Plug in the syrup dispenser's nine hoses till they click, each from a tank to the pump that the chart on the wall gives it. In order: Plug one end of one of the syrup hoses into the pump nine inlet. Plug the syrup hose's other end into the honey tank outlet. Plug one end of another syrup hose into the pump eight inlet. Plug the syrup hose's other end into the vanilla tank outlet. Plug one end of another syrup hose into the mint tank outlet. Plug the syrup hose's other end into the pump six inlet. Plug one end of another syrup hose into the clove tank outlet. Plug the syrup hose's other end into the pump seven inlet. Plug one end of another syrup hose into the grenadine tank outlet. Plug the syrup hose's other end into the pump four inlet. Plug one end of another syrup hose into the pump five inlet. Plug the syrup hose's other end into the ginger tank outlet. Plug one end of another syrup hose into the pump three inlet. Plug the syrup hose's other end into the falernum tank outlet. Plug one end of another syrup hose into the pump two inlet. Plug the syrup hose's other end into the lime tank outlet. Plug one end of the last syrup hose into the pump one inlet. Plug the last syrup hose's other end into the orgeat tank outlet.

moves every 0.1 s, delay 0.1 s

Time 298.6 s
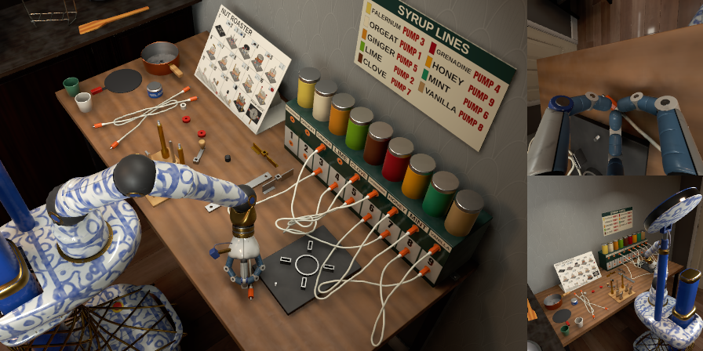C549 R489821431502582443497557582014t500484633i512507632m488508632e431718441

hold
hold
R500499500t500501500
hold
R500496501
R499491504
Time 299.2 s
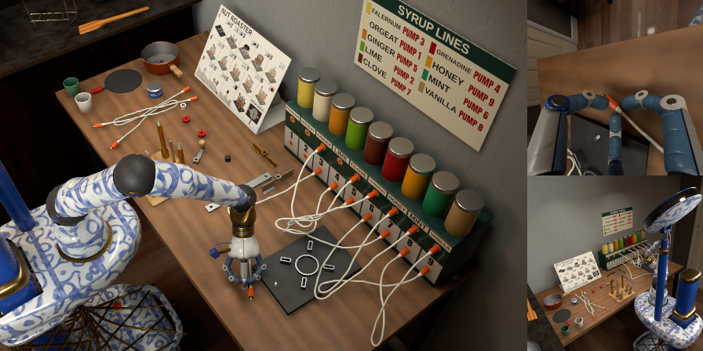C549 R489821431502582443497557582020t500482633i516509632m485510633e431717441

R498489507
R498490510
R498493509
hold
hold
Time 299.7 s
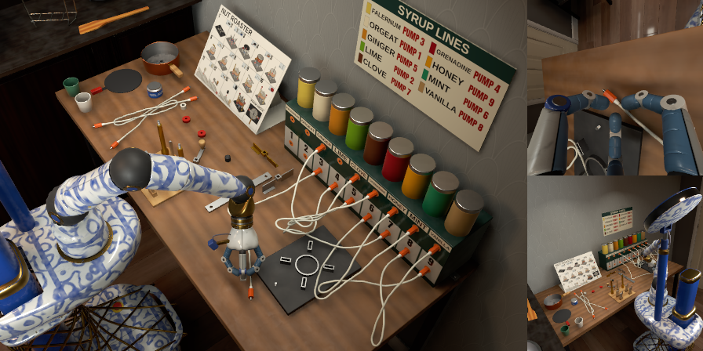C549 R488816435502582442497558582020t500482633i516509632m484510633e429715443

hold
R502502498506495502500t500495500i504502500m496502500
R503504494512490504500
R504505491516485505500
R506507490519482506500
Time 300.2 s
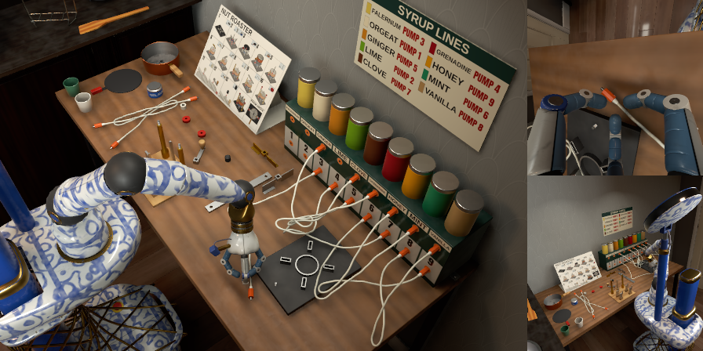C549 R489818433504588453486547587027t500478633i519511632m481511633e427714439

R506507489521481506500e486511459
R507507489522481506500
R506507489521482506500
R506508491519483505500
R504510493513488504500
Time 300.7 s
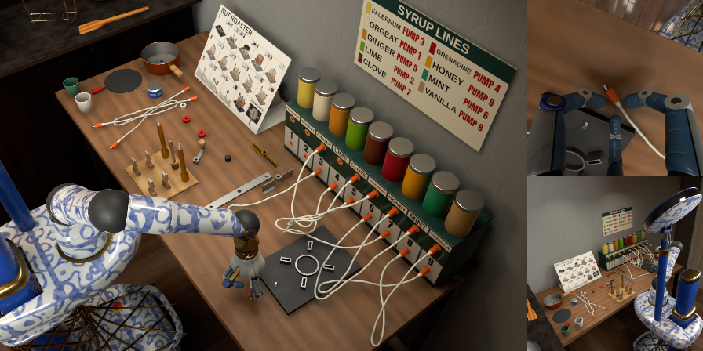C549 R492822429502599490451510587029t500477633i520511632m481511633e421721419

R502512496507494502500
R501514499
R501514499501499500500t500503500i498499500m503498500
R500509500t500506500i496498500m504497500
Ri496498500m504497500
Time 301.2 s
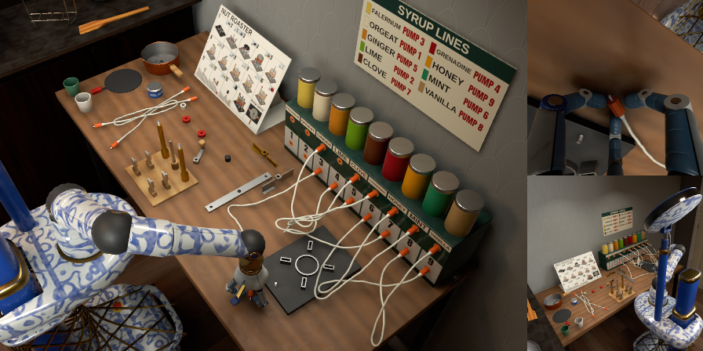C549 R494829428500600500443499582026t500479633i519511632m482511633e422730412

Rt500504500i496498500m505497500
Rt500503500i499500500m501500500
Rt500500499i498499498m502499498
Rt500501498i495497497m504498497
Ri495497497m505498497
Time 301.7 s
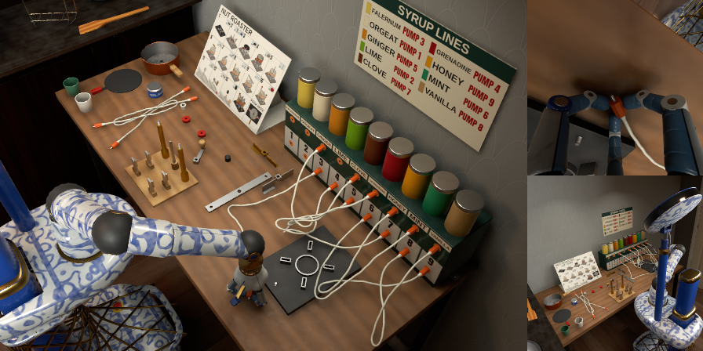C549 R493829428500600500443500582019t500483632i516509632m485508632e422730412

R500499500t500502499i494497498
R500497500
R500494500
R500493500i495498497
R500493500
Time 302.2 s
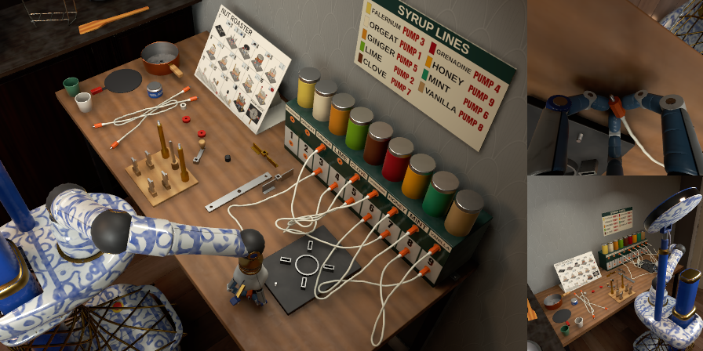C549 R493827428500600500443500582018t500484632i516508633m485507632e422729412

hold
hold
hold
R493498499500502500500
R486497497500504500500
